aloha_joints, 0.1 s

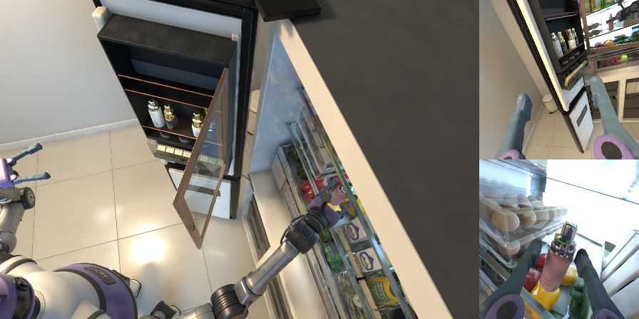R joints 85 39 -18 49 -150 50 -1, 751 -604 84, 95 -28 -16, -28 -96 0, 58. L joints 39 41 29 144 -99 90 15, 372 286 39, 84 -54 -9, -54 -84 -6, 100. Torso joints 289. Camera 321 -448 862, 42 19 -89, 49 -87 4
[0.684, 0.716, 0.510, 2.510, -1.733, 1.575, 0.267, 1.00, 1.484, 0.673, -0.321, 0.850, -2.616, 0.873, -0.019, 0.58, 0.289]

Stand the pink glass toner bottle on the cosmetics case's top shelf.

[0.669, 0.706, 0.519, 2.516, -1.736, 1.574, 0.257, 1.00, 1.508, 0.661, -0.339, 0.790, -2.606, 0.835, -0.036, 0.58, 0.293]
